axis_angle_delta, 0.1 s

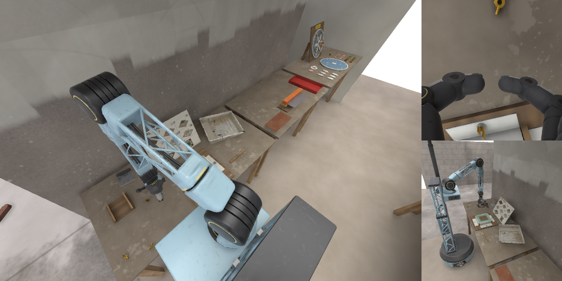R 526 109 65, 4 -2 -100, 95 -30 4, 17, tips 0 -21 158, 30 119 162, 0 19 160, -30 125 157. Base. Head -43 50. Camera -3 150 1081, 47 -44 -77, -68 -73 0

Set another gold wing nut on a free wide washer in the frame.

position: 2.3 5.8 -0.1; rotation: 0.03 -0.03 -1.00 10.5; gripper: 1.7; thumb: 0.0 -0.1 0.0; index: 0.0 0.6 -0.6; middle: 0.0 0.0 0.0; ring: 0.0 0.1 0.0
base: 0.0 0.0 0.0
head: 0.1 0.0
